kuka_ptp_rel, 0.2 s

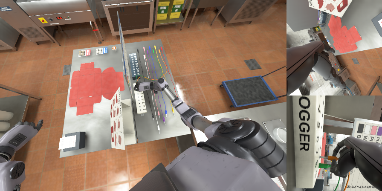R joints 7 16 79 96 -53 -147, 568 -201 83, 88 23 -42, -11 95 30, 2, tips 16 34 107, 22 56 109, 5 46 62, -12 44 55, -28 41 50. L joints 3 55 123 49 -59 -72, 546 431 353, 76 41 -49, -28 90 33, 71, tips 15 12 123, 26 -104 124, 5 -44 74, -11 -40 66, -27 -37 59. Torso joints 559. Base. Head -34 69. Camera 206 -32 843, 30 -20 -93, -57 -82 0

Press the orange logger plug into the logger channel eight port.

R: PTP_REL {A1 0.03, A2 -0.10, A3 -0.32, A4 0.12, A5 -0.02, A6 -0.36}
R: GRIP(0.0)
L: GRIP(71.7)
